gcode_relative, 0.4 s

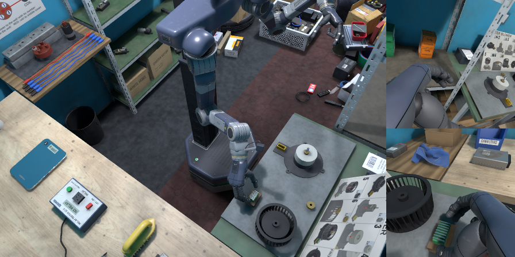R 461 -462 967, 57 -1 -82, -2 -100 0, 50, tips 15 15 124, 24 80 125, 6 79 125, -10 40 66, -21 39 60. L 403 247 1157, -2 -82 -57, -100 2 1, 80, tips 15 1 125, 24 -94 125, 6 -94 125, -10 -40 66, -21 -39 59. Base. Camera 635 -886 2060, -40 41 -82, 80 59 -10

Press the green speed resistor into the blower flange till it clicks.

T1 G91 G1 X6.8 Y0.2 Z-9.8 A0.0 B0.0 C0.0 S52.2
T1 M100 (thumb) -1.3 -7.8 -0.1
T1 M100 (index) -0.2 3.8 0.6
T1 M100 (middle) 0.1 5.0 0.4
T1 M100 (ring) 0.0 -1.3 0.6
T1 M100 (little) 0.1 0.0 0.5
T2 G91 G1 X-0.1 Y0.3 Z0.0
